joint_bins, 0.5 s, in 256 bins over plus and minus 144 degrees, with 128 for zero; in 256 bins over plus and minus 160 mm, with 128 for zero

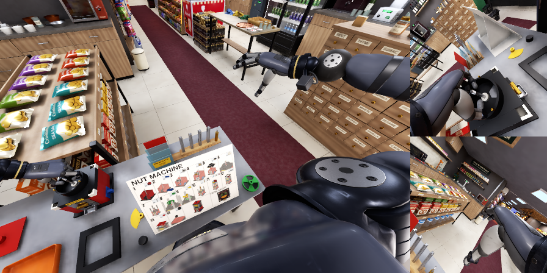R joints 53 113 -54 126 140 -14 -40, 458 -372 476, 52 24 -82, 75 34 57, 96, tips 15 -15 122, 21 108 123, 4 108 124, -13 109 121, -28 107 101. L joints 65 52 -76 54 119 -80 -100, 550 377 171, 0 -1 -100, 5 100 -1, 17, tips 17 -24 106, 18 -68 106, 6 -44 70, -10 -40 62, -21 -39 56. Torso joints 792. Base. Head -27 52. Camera 117 -34 737, 55 -28 -79, -45 -89 0

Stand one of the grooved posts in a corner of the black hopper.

128 128 128 128 128 128 128 255 128 128 128 128 128 128 128 128 128 128 128 128 128 128 128 130 130 129 131 127 126 131 62 128 130 128 127 126 129 128 128 130 128 128 130 128 128 130 128 128 128 128 128 128
